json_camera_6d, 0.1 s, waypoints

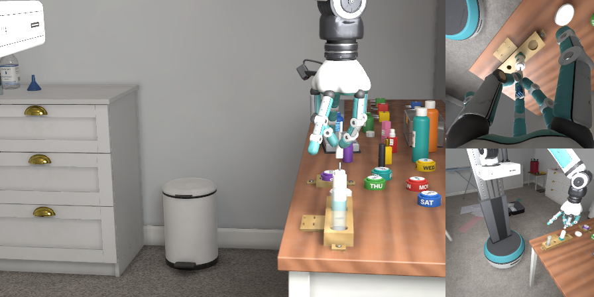R 216 -16 1314, 2 98 22, 96 4 -29, 2, tips 0 -9 145, 90 -29 144, 6 8 146, -5 7 146, -100 -32 140. Base. Camera 433, -2 -98 -22
{"arm": {"position": [0.216, -0.016, 1.314], "rotation": [0.295, -0.216, 0.931, 0.955, 0.044, -0.292], "gripper": 0.002, "thumb": [0.000, -0.009, 0.145], "index": [0.090, -0.029, 0.144], "middle": [0.006, 0.008, 0.146], "ring": [-0.005, 0.007, 0.146], "little": [-0.100, -0.032, 0.140]}, "base": [0.000, 0.000, 0.000]}

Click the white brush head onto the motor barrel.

{"arm": {"position": [0.216, -0.015, 1.314], "rotation": [0.291, -0.220, 0.931, 0.957, 0.044, -0.288], "gripper": 0.010, "thumb": [0.000, 0.014, 0.128], "index": [0.090, -0.029, 0.144], "middle": [-0.008, -0.012, 0.129], "ring": [0.008, -0.011, 0.131], "little": [-0.100, -0.032, 0.141]}, "base": [0.000, 0.000, 0.000]}
